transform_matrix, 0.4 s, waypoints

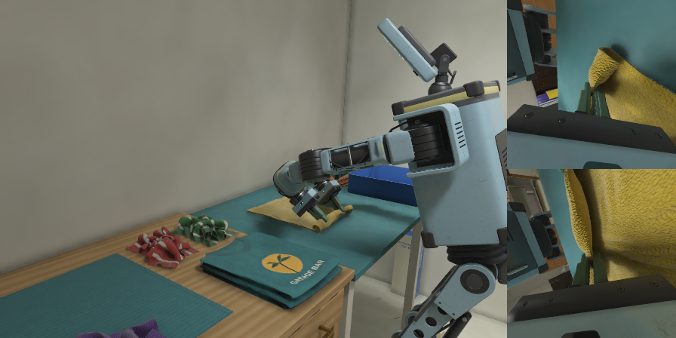R 417 -64 830, -76 19 -62, 63 -1 -77, 8. L 418 78 830, -76 -20 -62, 63 1 -77, 6. Base. Camera -260 1378 1381, 60 -76 -24, -78 -63 2
right matrix: 0.150 0.632 -0.760 0.417 0.982 -0.006 0.189 -0.064 0.115 -0.775 -0.622 0.830; gripper: 0.008
left matrix: -0.160 0.632 -0.758 0.418 0.979 0.006 -0.203 0.078 -0.124 -0.775 -0.620 0.830; gripper: 0.006
base: 0.000 0.000 0.000

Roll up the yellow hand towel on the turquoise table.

right matrix: 0.162 0.537 -0.828 0.420 0.982 -0.004 0.190 -0.064 0.099 -0.843 -0.528 0.829; gripper: 0.007
left matrix: -0.176 0.539 -0.824 0.421 0.979 0.012 -0.201 0.078 -0.099 -0.842 -0.530 0.829; gripper: 0.004
